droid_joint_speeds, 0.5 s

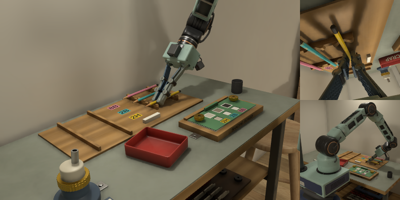R joints 11 56 -9 88 55 68 37, 559 35 31, 0 70 -71, -100 1 1, 7. Torso joints 338. Base. Camera -62 663 396, 67 -63 -39, -70 -71 -6

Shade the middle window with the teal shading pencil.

[0.01, -0.01, -0.01, -0.02, -0.01, 0.03, 0.01, 0.84, 0.000, 0.000, 0.000, 0.000]
